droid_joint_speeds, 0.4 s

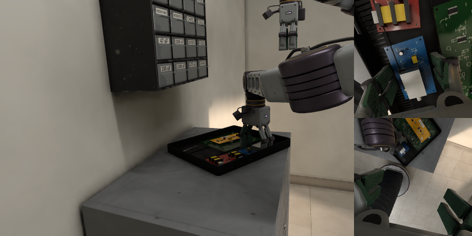R joints 127 60 -104 117 -66 98 -124, 452 -229 343, 0 0 -100, 0 -100 0, 112. L joints 73 4 -89 74 -106 86 -49, 544 -112 17, 0 0 -100, 87 -49 0, 78. Torso joints 415. Camera 397 781 340, 44 -87 -22, -90 -44 -7

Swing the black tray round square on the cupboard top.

[0.00, 0.00, 0.00, 0.00, 0.00, 0.00, 0.00, 0.00, 0.16, 0.10, 0.11, 0.19, 0.12, 0.18, 0.05, 0.52, 0.000]
